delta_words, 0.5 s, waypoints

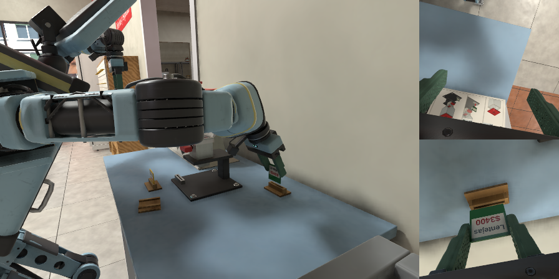R 180 262 668, 41 88 22, -47 0 88, 49. L -386 23 1043, 0 100 0, -45 0 89, 110. Base. Camera 338, -1 24 97, 100 4 0

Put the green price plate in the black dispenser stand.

R left 99 down 1 near 71 tipaway 0 close 10 L right 0
